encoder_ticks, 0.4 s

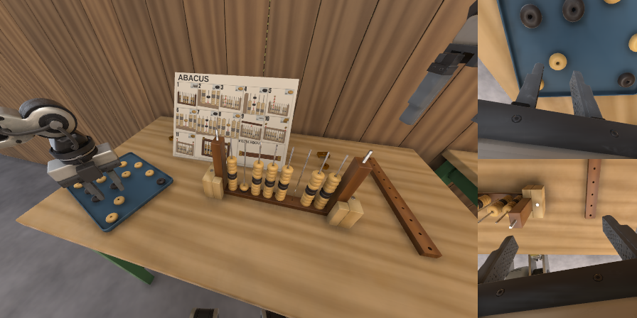R joints 141 64 -111 101 -63 111 -142, 370 -330 286, 0 0 -100, 0 -100 0, 110. L joints 117 74 -122 112 -85 82 -102, 385 351 58, -1 0 -100, 67 -74 0, 35. Torso joints 320. Base. Head 1 41. Camera 124 2 401, 76 1 -66, 2 -100 0
3655,2772,783,3197,1328,3306,434,110,3374,2889,661,3324,1077,2977,889,35,320,0,0,2048,2061,2514

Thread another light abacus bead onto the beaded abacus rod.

3655,2772,783,3197,1328,3306,434,110,3365,2887,658,3323,1069,2966,891,35,320,0,0,2048,2061,2514
